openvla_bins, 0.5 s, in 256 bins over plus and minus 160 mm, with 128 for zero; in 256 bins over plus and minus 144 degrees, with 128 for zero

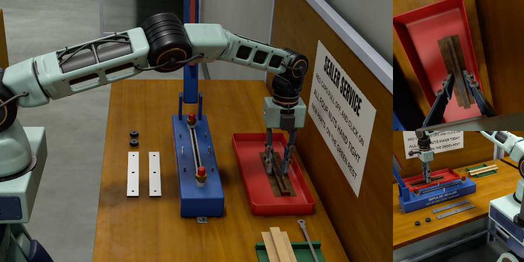R 211 88 1501, -4 88 47, 100 -1 9, 30. Base. Camera 806, 4 -88 -47

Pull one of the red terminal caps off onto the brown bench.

127 111 120 128 128 128 54 128 128 128
